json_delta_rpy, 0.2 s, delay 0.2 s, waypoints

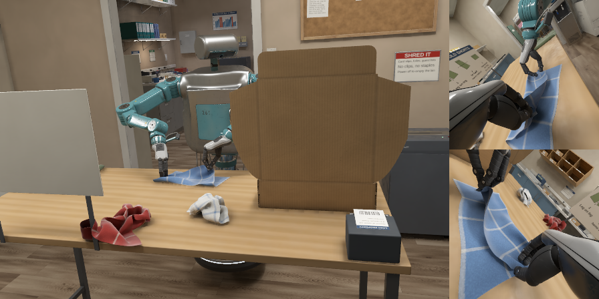R 577 -107 15, 5 2 -100, 93 37 6, 13, tips 16 35 123, 21 62 124, 4 64 125. L 563 99 54, 9 -15 -98, -52 84 -18, 0, tips 15 -50 120, 22 -54 125, 5 -51 123. Base. Camera 1977 568 536, -93 -27 -27, -26 96 -7

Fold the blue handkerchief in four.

{"right": {"position": {"x": 3.9, "y": 1.0, "z": -6.0}, "rotation": {"roll": 0.7, "pitch": -1.3, "yaw": -0.1}, "grip": 0.00, "thumb": {"thumb_x": 3.6, "thumb_y": 29.9, "thumb_z": -13.0}, "index": {"index_x": -1.0, "index_y": -20.8, "index_z": -7.9}, "middle": {"middle_x": 0.4, "middle_y": -11.7, "middle_z": -4.6}}, "left": {"position": {"x": 0.3, "y": -0.3, "z": 0.1}, "rotation": {"roll": 0.0, "pitch": 0.1, "yaw": 0.0}, "thumb": {"thumb_x": 4.2, "thumb_y": -22.8, "thumb_z": -13.5}, "index": {"index_x": -2.4, "index_y": 22.8, "index_z": -12.2}, "middle": {"middle_x": -0.5, "middle_y": 6.9, "middle_z": -4.3}}, "base": {"forward": 0.3, "left": 0.0, "turn_left": 0.0}}
